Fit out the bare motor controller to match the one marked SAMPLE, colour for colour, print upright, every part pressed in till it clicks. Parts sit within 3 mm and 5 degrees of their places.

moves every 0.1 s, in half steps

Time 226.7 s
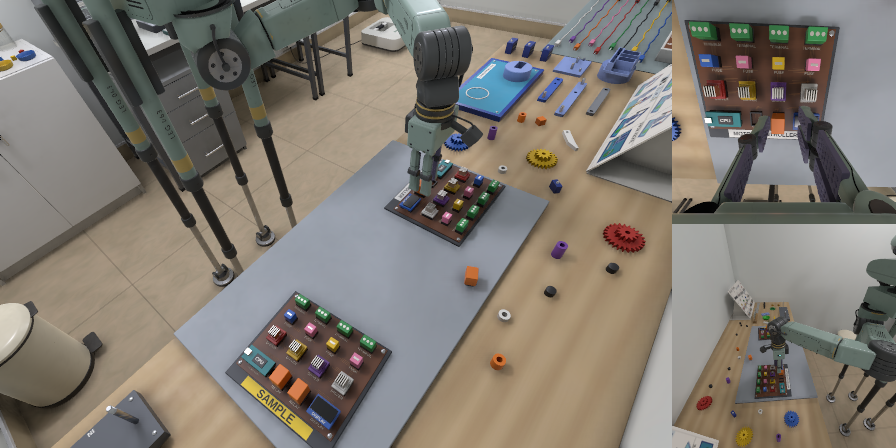C549 R535623384500600500439500421037e514559472

R521498403500480500500
R522502399500478500500
R524502397500476500500
R524500394500476497500
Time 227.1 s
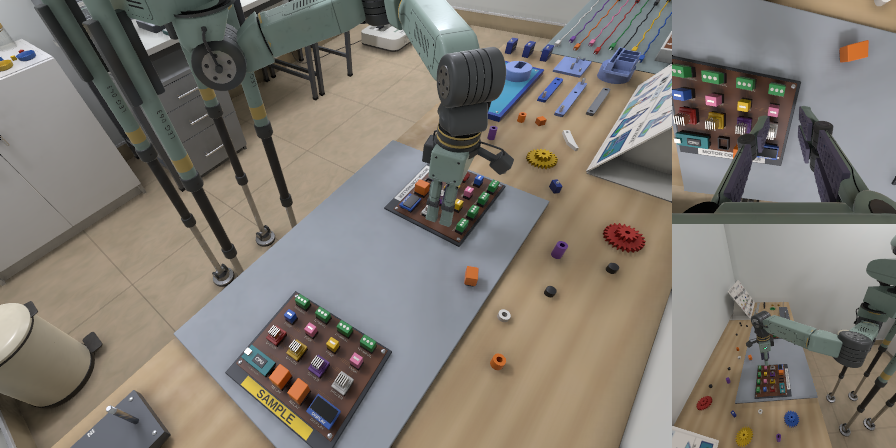C549 R540623362499600500453500412037e518560449

R524500394500476497500
R524502397499476499500
R521504409499480499500
R514506434499486499500
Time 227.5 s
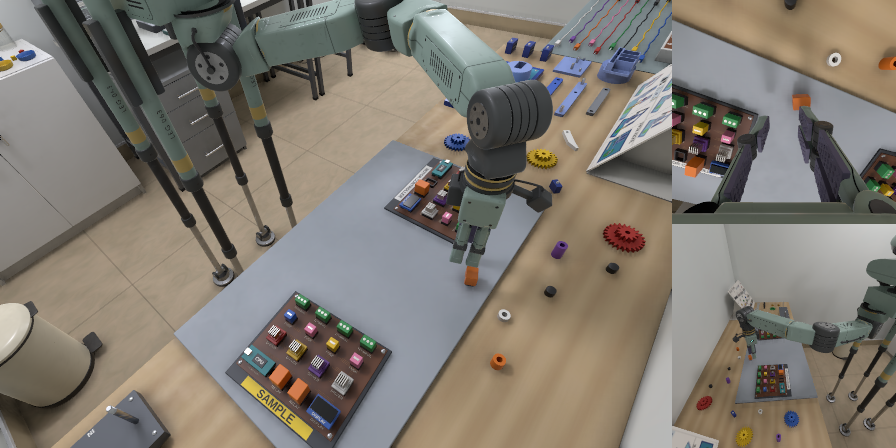C549 R545623340499600501468500405037e517562425

R509506461499492499500
R506508483499496499500
R503508494
hold
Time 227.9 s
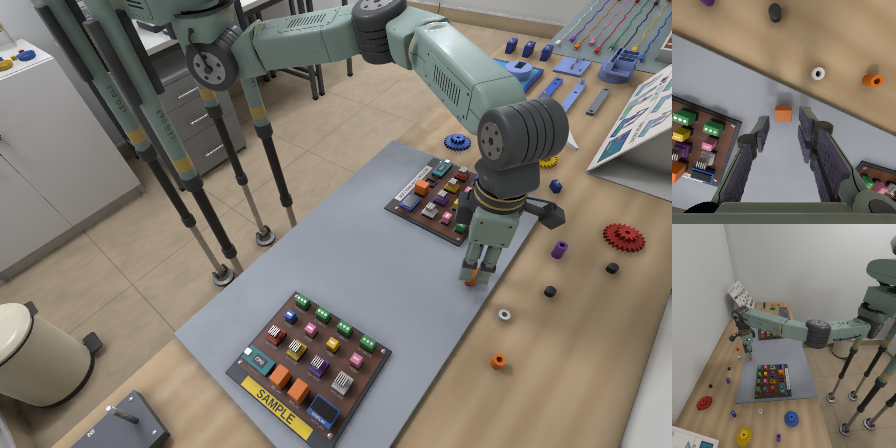C549 R546624335499600500472500404037e515564419

hold
hold
hold
hold
R501512501
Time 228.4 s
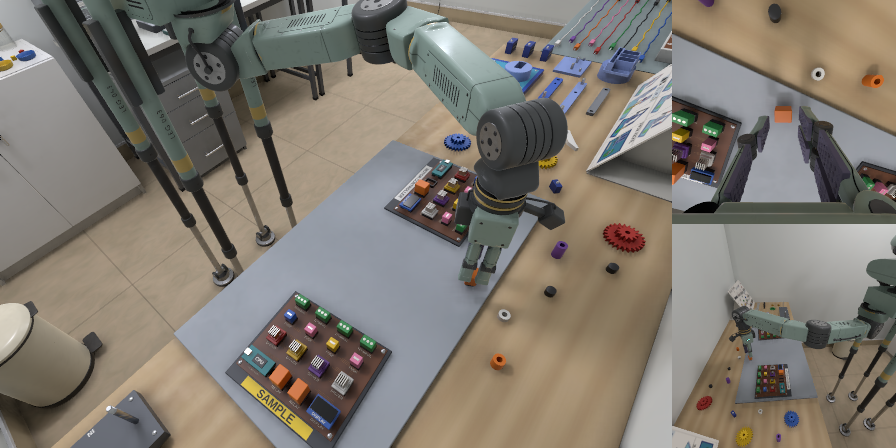C549 R546625335499600500472500404037e515564419

R503526503
R501530501
R500524500
R499516501
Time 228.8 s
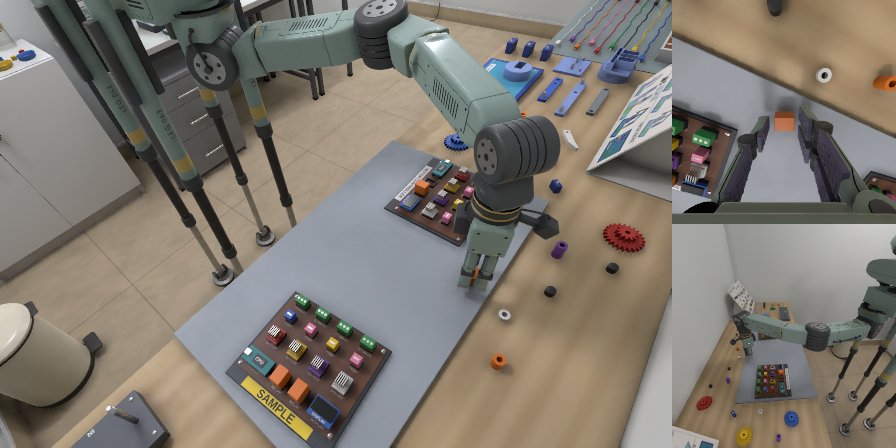C549 R547630335499600500472500404037e516566420

R500508500
R500504500
hold
hold
